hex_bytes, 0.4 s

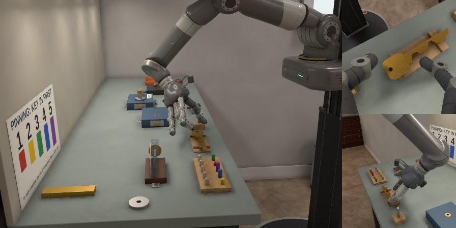R 85 438 1291, 56 73 -39, -53 -5 -84, 72, tips 0 -49 176, 30 124 158, 0 46 178, -30 124 158. Base. Camera 504, -1 30 95, 100 3 0

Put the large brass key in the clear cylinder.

7DB80683280080080086F8008008008008057F18008008008008057F1800800800
